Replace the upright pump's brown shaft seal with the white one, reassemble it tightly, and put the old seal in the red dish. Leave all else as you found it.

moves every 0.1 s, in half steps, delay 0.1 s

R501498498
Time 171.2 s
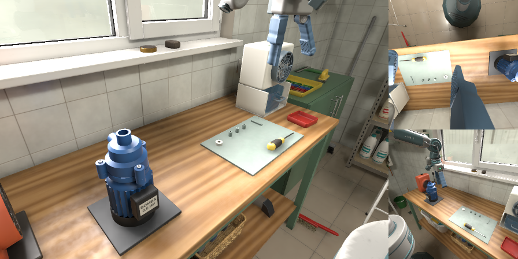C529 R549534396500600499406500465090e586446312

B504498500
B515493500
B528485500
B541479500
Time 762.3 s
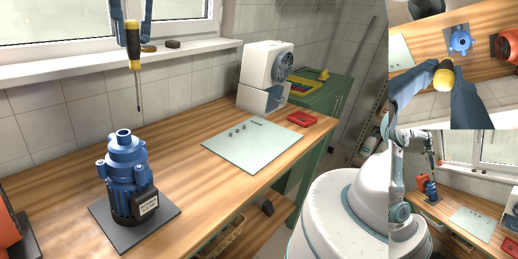C529 R467523383499600500402499478028e557454348

R574510582502508499500
R574514580502506499500
R574518580502506499500
R574524580499506498500
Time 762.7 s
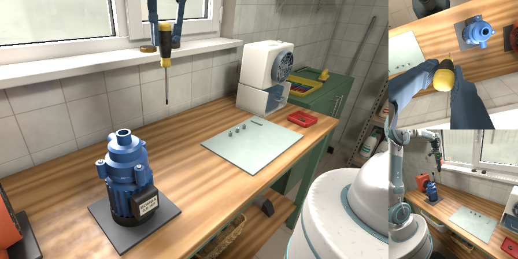C529 R480526398499600500402499482028e563452351

R573530579499506498500
R571534577502506499500
R571536577
R573534577502504499500
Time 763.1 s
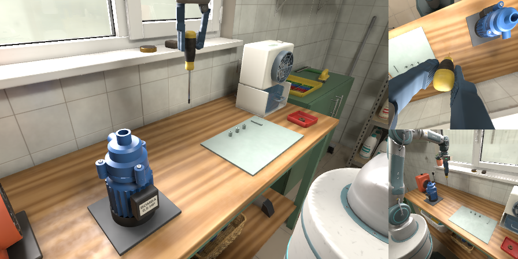C529 R494532415500600499401499487028e568452356

R571534579501506498500
R571536579501506498500
R571538577502506499500
R571536577
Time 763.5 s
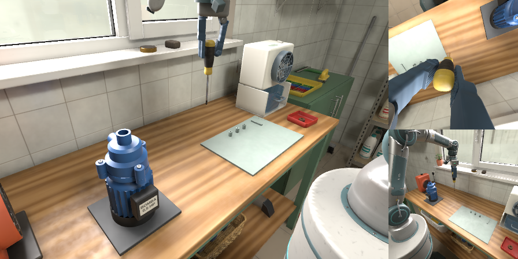C529 R508540431500600499400500490028e571453362

R570538575502504499500
R568542576501506498500
R568544576
R566546574500504500500
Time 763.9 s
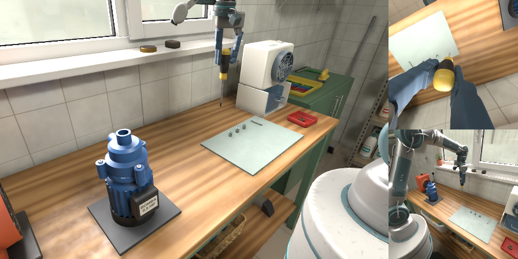C529 R524550450500600500400500494028e573457374

R567548572500504500500
R567550572502506499500
R565550573
R565550571502504499500
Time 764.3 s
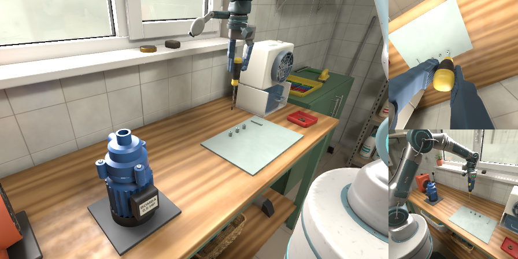C529 R536560463500600499400500497028e575462383

R560548568502504499500
R555548561502504499500
R545548547
R537546535504502501500
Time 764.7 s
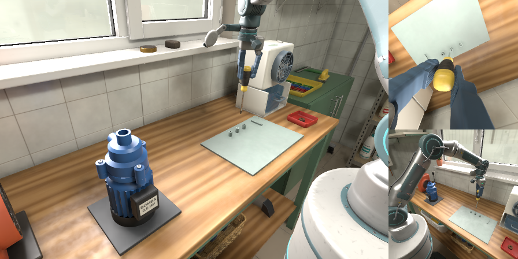C529 R548571478500600499400500500028e578469394

R525542522
R516534512504500501500
R509524503
R507514502
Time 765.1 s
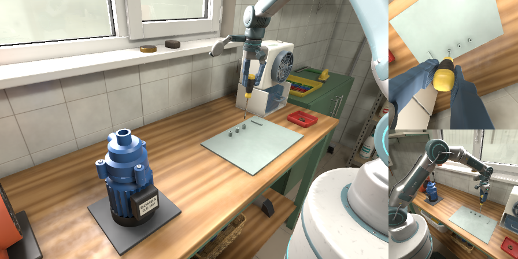C529 R554580484499600501400499500028e579474400

hold
hold
hold
hold
hold
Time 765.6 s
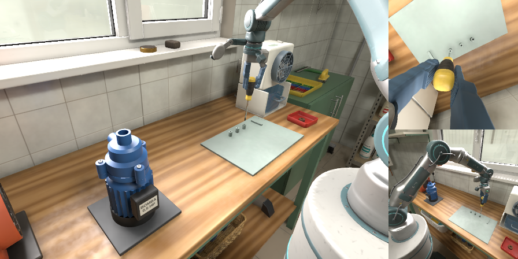C529 R555582484499600502400499500028e580474400

R497498497
hold
R497498497
hold
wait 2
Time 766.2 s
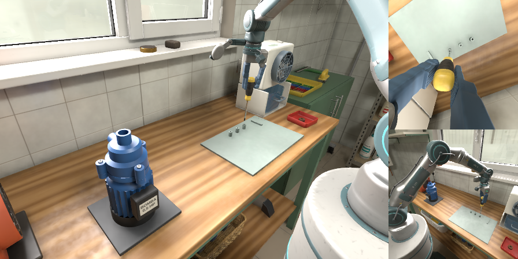C529 R555583484499600502400499500028e579475400

R503500495
R502504493
R502508493
R502506493
R502504493
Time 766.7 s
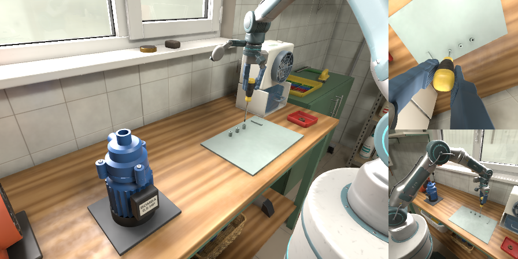C529 R555584484499600502400499500028e579475400

hold
hold
hold
R499498498
R500502500
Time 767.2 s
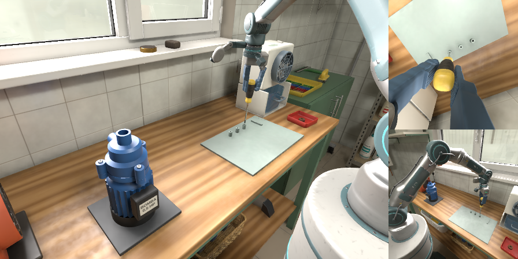C529 R555585483499600502400499500028e580474400

R500506500
R499508498
R499508498
R499508498
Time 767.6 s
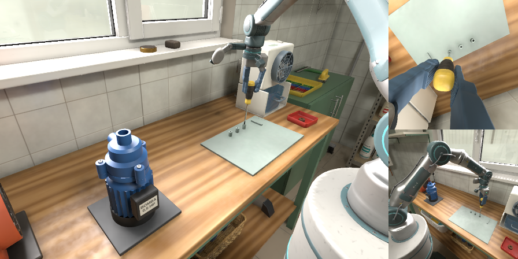C529 R555587483499600502400499500028e579475401

R501508498
R501510498
R499510498
R499508498
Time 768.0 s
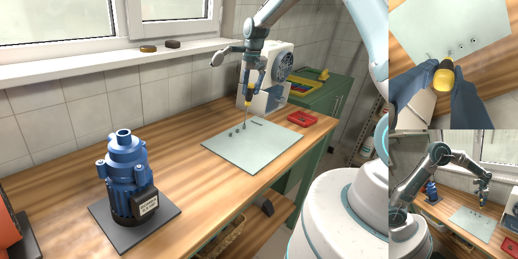C529 R555590483499600502400499500028e579477402

R499508498
R501510496
hold
R499500498
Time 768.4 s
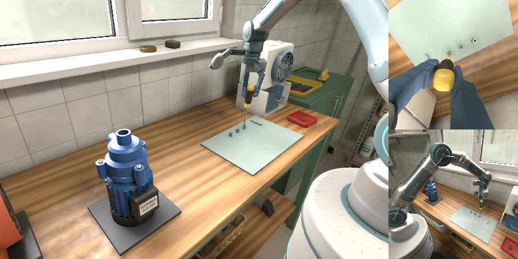C529 R555592483499600502400499500028e579477403

hold
R499498498
hold
R501498498501500502525
hold
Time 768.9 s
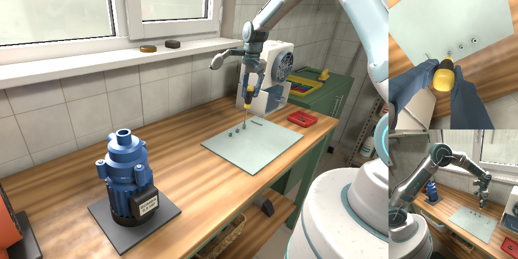C529 R555592483499600502400499500028e579478403

hold
hold
hold
hold
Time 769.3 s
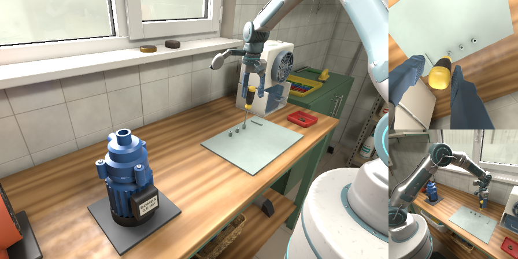C529 R555592483499600502400499500053e579477403

hold
hold
R497492497
R495484497
R493460498
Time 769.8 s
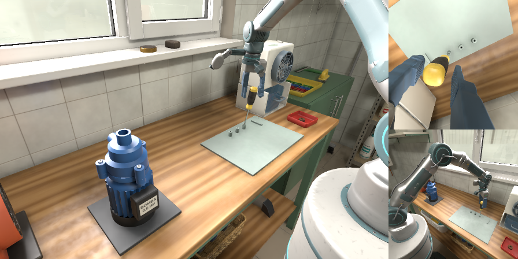C529 R555591483498600502400498500053e579477403

R494438495502498499500
R498424494504490501500
R504428493506478505500
R510452493510458512500
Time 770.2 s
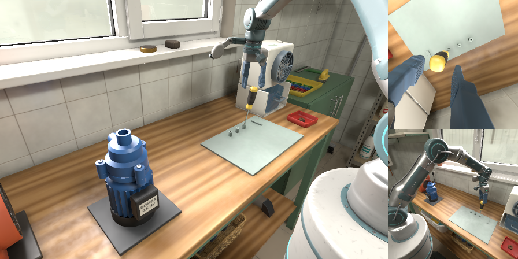C529 R554577483497600505400497493053e580471397

R516480491515438514500
R520498490518428518500
R517502489520426517500
R519504488520424519500
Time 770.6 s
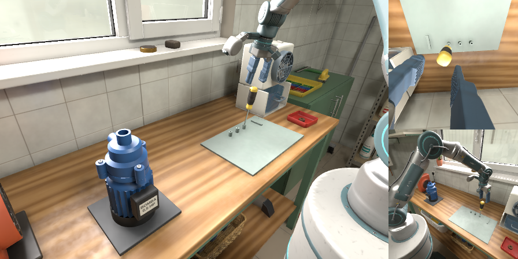C529 R557575482483598511413490453053e585466393

R519504486520422519500
R519504486520424519500
R518504484520424517500
R518504484520426517500
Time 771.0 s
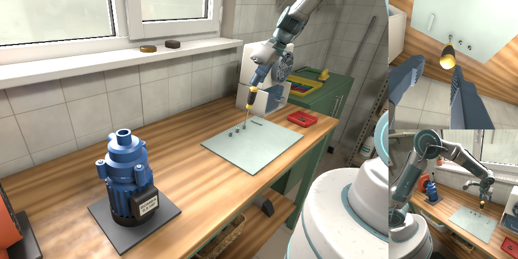C529 R561577479463592511452491413053e592465392

R516502485517430516500
R511502488514448513500
R508502491509466508500
R502498493506484505500
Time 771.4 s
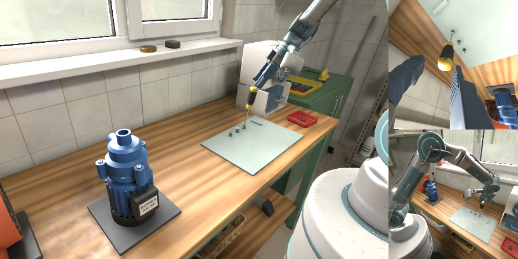C529 R564578477451587502494499400053e598467396

R501498496502494501500
hold
hold
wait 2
R501502496
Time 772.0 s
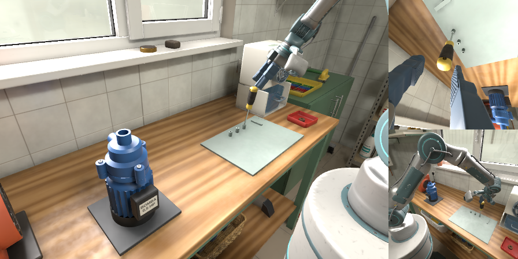C529 R564578477450586501499501400053e599468397

R503508495501500502500
R503520497502500506500
R504528499502500508500
R500532500504500507500
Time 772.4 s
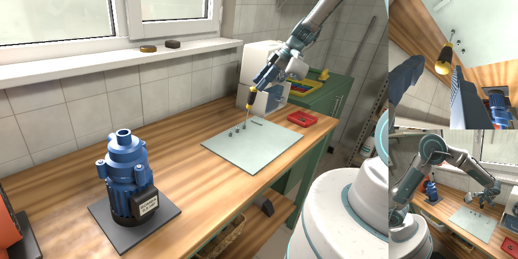C529 R565581477447585501499501400053e599469398

R493532498
R485534498501500502500
R481532499
R484528501
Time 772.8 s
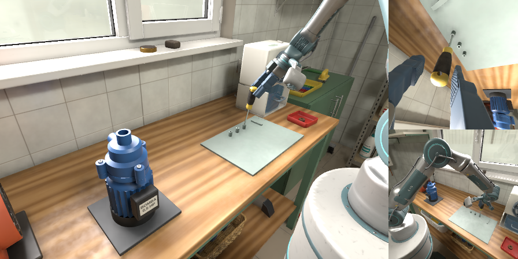C529 R563588477445583502499502400053e600472401

R487520500
R492512500
R496504501
hold
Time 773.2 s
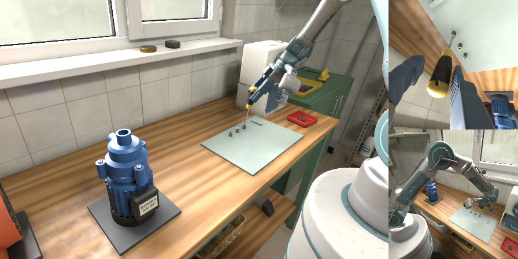C529 R561593478445584502499502400053e599475404

hold
hold
R499496498500500500460
R499498498500500500460
R499498496500500500460
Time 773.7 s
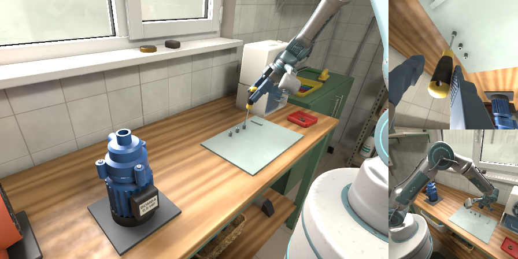C529 R561593478445583502499502400044e599476404

R499498496502500499460
R499496496502500499490
R499496498500500500490
R499496498500500500490
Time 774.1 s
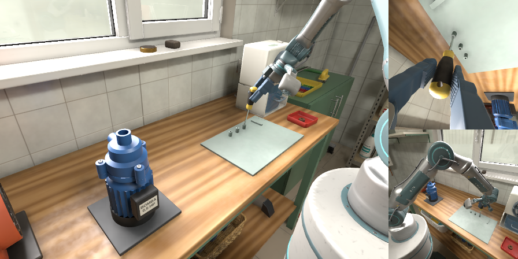C529 R561593478445584503499503400032e599475404

hold
hold
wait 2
R499492498
R499486496
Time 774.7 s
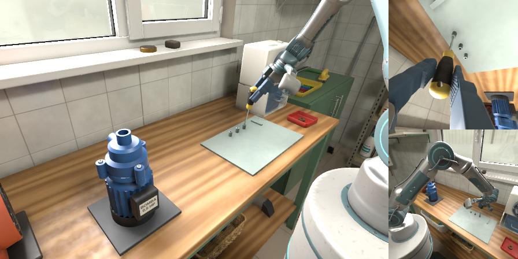C529 R561593478445584503499503400032e599475404

R499476496
R498470494501500498500
R499466490505496488500
R496466480508492479500
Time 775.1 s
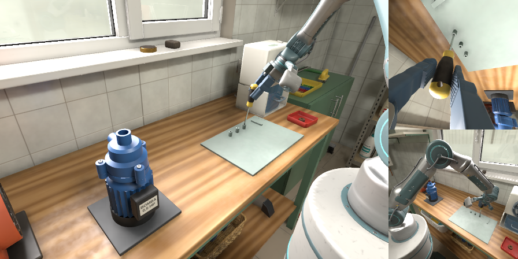C529 R561589478446584503499503400032e598473402

R493474469512486463500
R492486459518482449500
R499502452522478439500
R508514448523476435500
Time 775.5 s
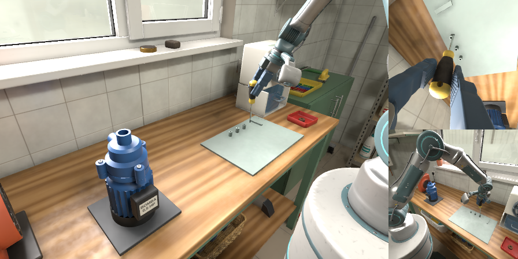C529 R560584472467594507510510401032e592465392

R516526447523478435500
R521534450522478439500
R528540452521478444500
R535546454519480444500
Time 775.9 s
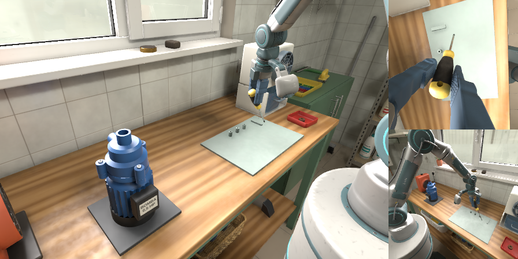C529 R563590462508598520532517407032e581460383

R540550453519482444500
R549556452520480442500
R559562451522478441500
R562564457523478443500
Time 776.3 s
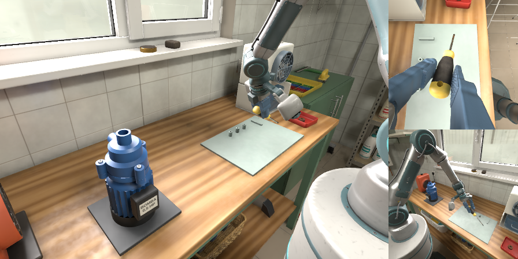C529 R573602451543581539553511416032e566467387

R560562464520482448500
R550558473515486460500
R538556480510490472500
R525548486506494484500
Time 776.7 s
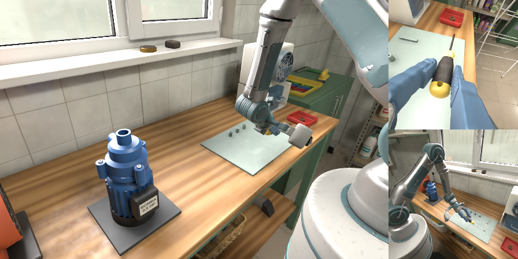C529 R584614445560558554566502425032e553485398

R512540492
R505526496
R503514497
R502504499
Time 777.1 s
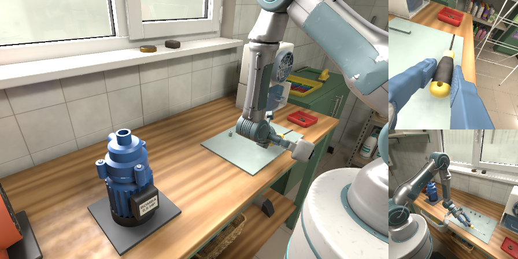C529 R586622444562554556567500426032e550492401

hold
hold
R501498498
hold
hold
R502498499
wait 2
R502498499502500499500
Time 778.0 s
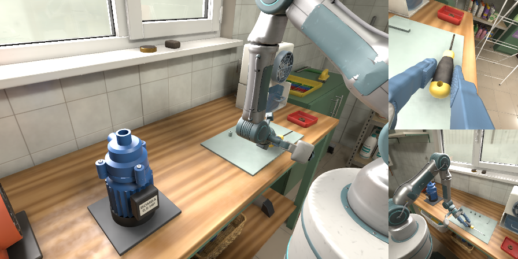C529 R586623444562555556567500426032e550492402

R504502501
R509506502
R513510502502498499500
R513514502
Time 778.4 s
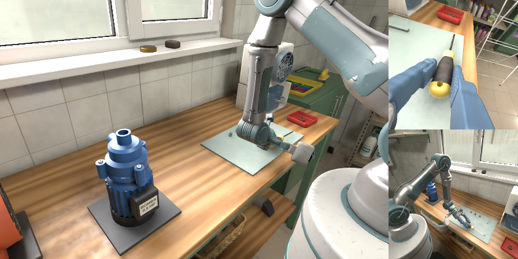C529 R588624445562554557567500426032e551494403

R511514501499498498500
R506510500
R502506499
R501504498
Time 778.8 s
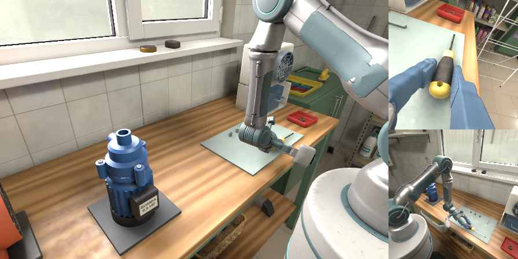C529 R589627445562553557568500427032e551497405

hold
hold
R501502498499500502500
hold
hold
R502498499500500500500
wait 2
R501498498
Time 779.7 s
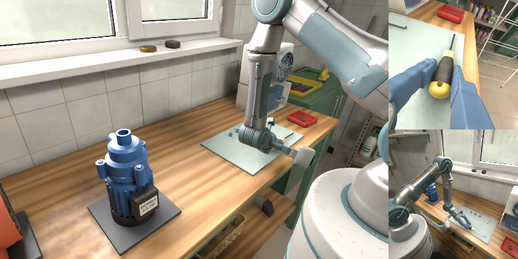C529 R589627445562553558568500427032e550498405

R501498498500500500518
hold
hold
hold
hold
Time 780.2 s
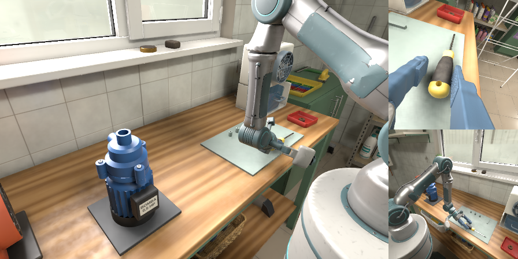C529 R589627445562553558568500427050e550498405

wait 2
R501494496498500501500
R500482492
R496466487
R488448481
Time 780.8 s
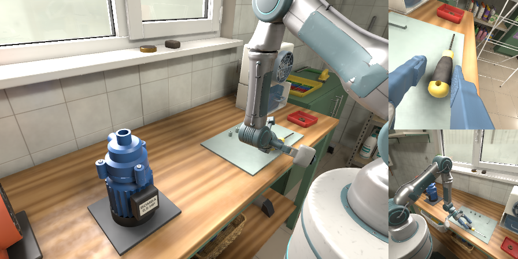C529 R589626444562553557568500427050e550496405

R481432478
R479420477
R479412479
R482408480
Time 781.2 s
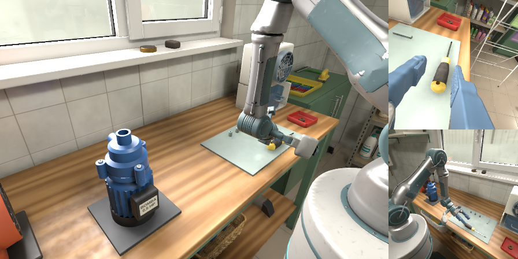C529 R585613440562553558568500427050e551484395

R483408484
R486416487
R489428491
R494446493
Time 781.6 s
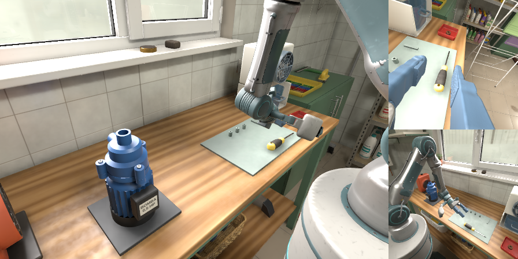C529 R581595437562554557568500427050e557468381

R496466495
R499484496
hold
hold
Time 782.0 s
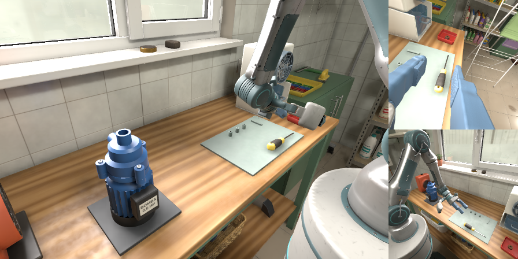C529 R580587436562554557568500427050e560463375

R502498499
hold
hold
R502496499
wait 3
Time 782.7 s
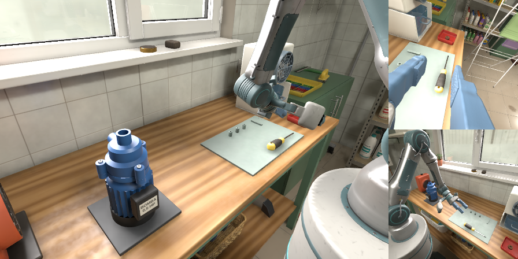C529 R580587436562553557568500427050e560463375

hold
hold
hold
hold
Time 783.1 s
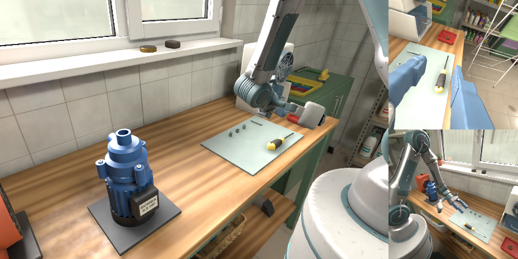C529 R580587436562553557568500427050e560463375

hold
hold
hold
hold
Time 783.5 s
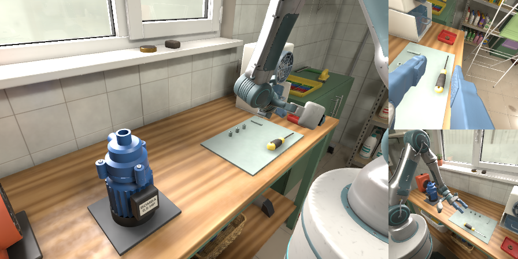C529 R580587436562553557568500427050e560463375

done
